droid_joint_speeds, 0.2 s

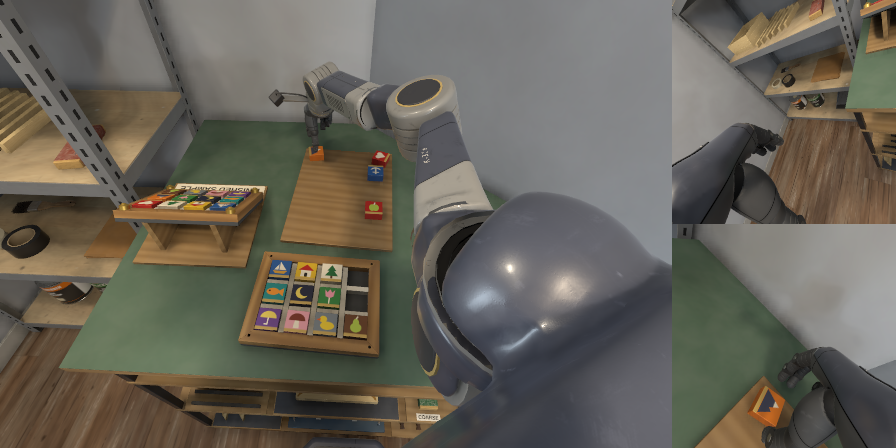R joints 40 88 -113 26 96 -44 25, 690 -525 74, 0 1 -100, 83 -55 -1, 56, tips 15 11 125, 24 82 126, 6 82 126, -10 41 66, -21 39 60. L joints 88 63 -54 126 69 -99 20, 374 340 204, 0 0 -100, -100 0 0, 96, tips 15 12 123, 21 -106 124, 4 -106 125, -13 -107 122, -28 -104 102. Torso joints 581. Base. Head -43 49. Camera 91 -53 589, 48 -45 -76, -68 -73 0

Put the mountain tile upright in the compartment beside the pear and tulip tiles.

[-0.23, -0.25, 0.08, -0.52, 0.00, 0.05, -0.12, 0.41, 0.000, 0.000, 0.000, 0.000, 0.000, 0.000, 0.000, 0.000, 0.000, 0.000, 0.000, 0.000, 0.000, 0.000, 0.000, 0.00, 0.00, 0.00, 0.01, 0.00, 0.00, 0.00, 0.00, 0.000, 0.000, 0.000, 0.000, 0.000, 0.000, 0.000, 0.000, 0.000, 0.000, 0.000, 0.000, 0.000, 0.000, 0.000, 0.000, 0.000, 0.000, 0.00, 0.00, 0.00]
